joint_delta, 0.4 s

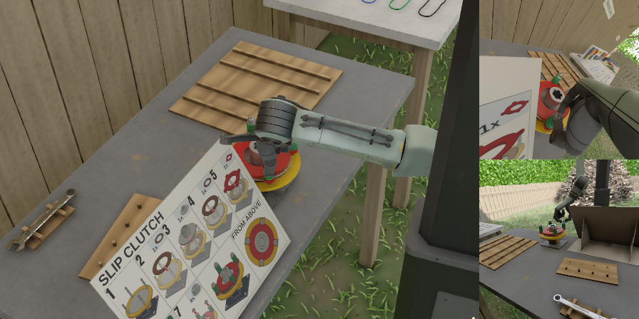R joints -103 5 100 -37 -98 78, 99 460 144, 0 1 -100, 95 31 0, 7, tips 22 37 129, 24 72 131, 8 54 76, -14 52 68. Torso joints 833. Base. Camera -866 82 1149, 66 31 -69, 37 -93 -6

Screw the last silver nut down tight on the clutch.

R496514482494472533504t500498500i500502500m500499501r500499500 B500500500
